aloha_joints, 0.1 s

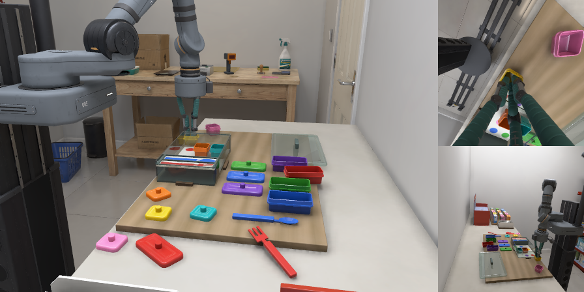R joints -17 -44 38 132 -3 12 73, 343 291 46, 0 -1 -100, 25 97 -1, 12. Torso joints 863. Base. Camera 644 -830 409, -17 93 -33, 98 18 0
[-0.300, -0.774, 0.662, 2.300, -0.058, 0.213, 1.276, 0.09, 0.863, 0.000, 0.000, 0.000]

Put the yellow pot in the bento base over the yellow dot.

[-0.300, -0.774, 0.663, 2.300, -0.058, 0.213, 1.277, 0.13, 0.863, 0.000, 0.000, 0.000]
